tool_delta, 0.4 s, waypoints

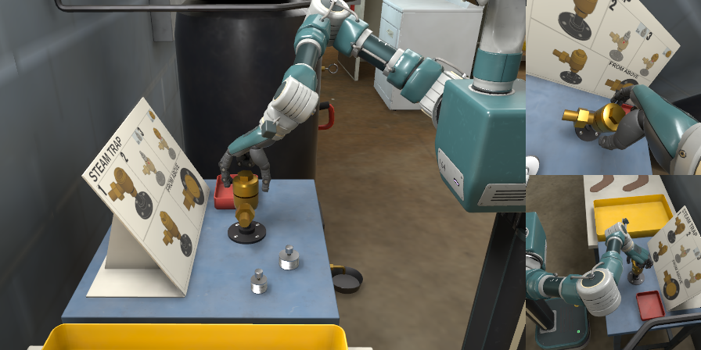R -39 486 903, 1 100 -1, -94 1 35, 71, tips 15 4 124, 24 90 126, 6 90 125, -10 40 66, -22 40 59. Base. Camera 619, 0 46 89, 100 1 0

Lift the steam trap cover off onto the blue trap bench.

R500502500498500605500t500500500i500500500m500501500r500500500l501499501 B500500500
